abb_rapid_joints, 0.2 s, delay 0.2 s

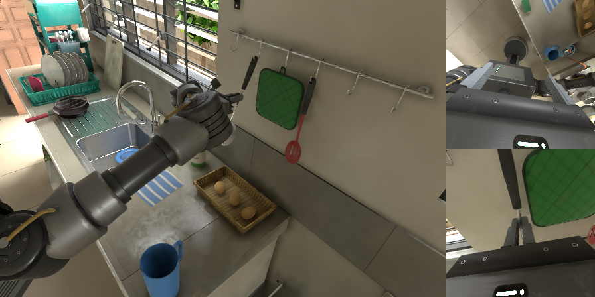R joints 120 46 -131 84 -48 -63 -23, 726 -590 498, 71 -71 -6, -71 -71 0, 9. L joints 164 -6 -120 54 26 115 -96, 314 -39 804, 0 0 -100, 0 -100 0, 110. Torso joints 921. Camera -162 -578 916, 80 3 -60, 8 -100 5
T_ROB_R: MoveAbsJ [119.7,46.2,-131.3,84.1,-48.4,-62.6,-23.0], vmax, fine, tool0;
T_ROB_R: g_MoveTo 8.5;
T_ROB_L: MoveAbsJ [164.2,-5.9,-119.5,54.0,25.9,115.3,-96.2], vmax, fine, tool0;
T_ROB_L: g_MoveTo 110.0;
Set_torso [921.4];

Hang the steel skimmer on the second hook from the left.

T_ROB_R: MoveAbsJ [114.7,42.9,-146.8,75.7,-14.7,-70.1,-36.3], vmax, fine, tool0;
T_ROB_R: g_MoveTo 6.2;
T_ROB_L: MoveAbsJ [164.3,-5.8,-119.6,54.2,26.0,115.1,-96.1], vmax, fine, tool0;
